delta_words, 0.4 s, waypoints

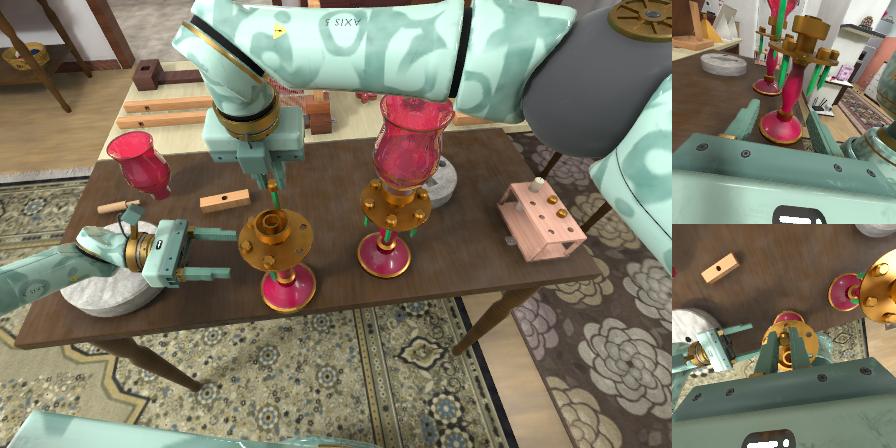R -95 343 337, 0 98 18, 100 -1 2, 16. L -191 490 299, 99 11 5, 5 0 -100, 66. Base. Camera 600, 0 80 60, 100 0 0

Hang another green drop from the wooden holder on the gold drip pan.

R right 1 down 20 near 1 close 16 L right 0 B500500500
